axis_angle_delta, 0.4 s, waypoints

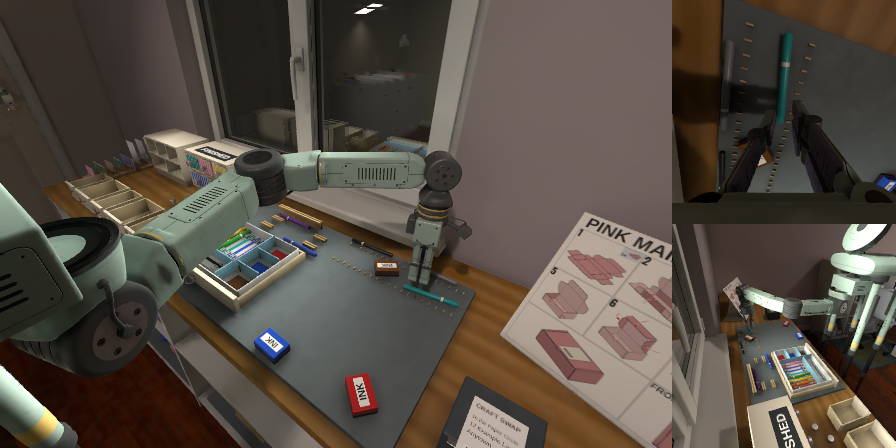R 765 -221 81, -10 -2 -99, -97 -24 11, 21. Base. Camera 207 -396 563, 67 51 -54, 61 -79 0

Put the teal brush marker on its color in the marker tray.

position: 1.1 -3.4 -0.1; rotation: -0.05 0.11 -0.99 4.7
base: 0.0 0.0 0.0
